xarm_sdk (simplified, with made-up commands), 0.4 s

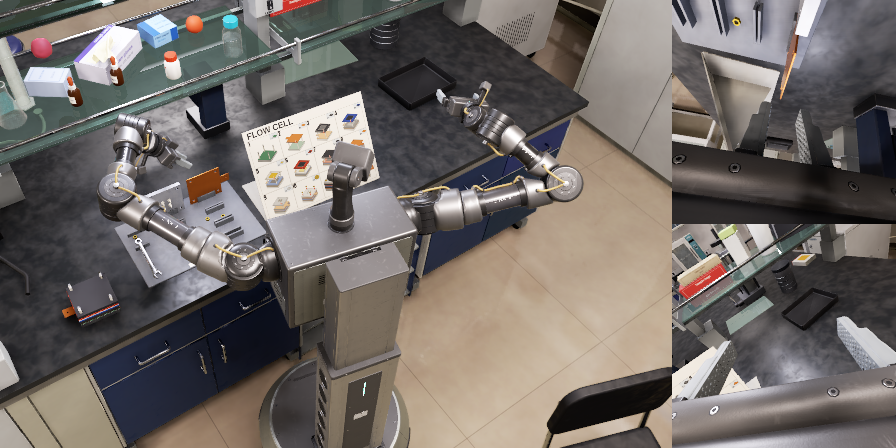R 404 -541 407, 93 -22 -29, -28 -94 -18, 110. L 623 287 207, 12 -60 -79, 98 19 0, 29. Base. Camera -971 485 1710, 59 -27 -76, -38 -92 3
right.set_servo_cartesian([403.6, -540.8, 406.8, -148.8, -70.2, -46.3])
right.set_gripper_position(850)
left.set_servo_cartesian([623.1, 287.1, 206.8, 179.7, 38.0, 100.5])
left.set_gripper_position(222)
base.move(0.0, 0.0, 0.0)

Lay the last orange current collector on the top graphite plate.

right.set_servo_cartesian([404.1, -540.6, 406.9, -148.8, -70.2, -46.3])
left.set_servo_cartesian([626.2, 275.7, 158.4, 179.6, 37.9, 101.0])
